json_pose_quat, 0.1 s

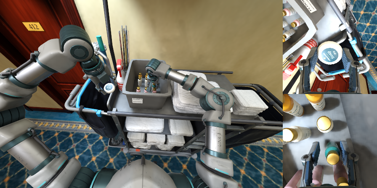R 582 -56 1371, 33 -10 -94, -27 -96 1, 44. L 373 174 1547, 26 -5 -96, -72 66 -23, 51. Base. Head 3 48. Camera 66 6 1853, 67 3 -75, 5 -100 0
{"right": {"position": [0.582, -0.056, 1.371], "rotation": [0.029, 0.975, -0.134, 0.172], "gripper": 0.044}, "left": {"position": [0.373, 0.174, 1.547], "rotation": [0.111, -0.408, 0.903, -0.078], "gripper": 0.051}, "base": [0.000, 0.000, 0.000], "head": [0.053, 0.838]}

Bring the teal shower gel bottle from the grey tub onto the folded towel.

{"right": {"position": [0.581, -0.058, 1.372]}, "left": {"gripper": 0.045}, "head": [0.051, 0.837]}
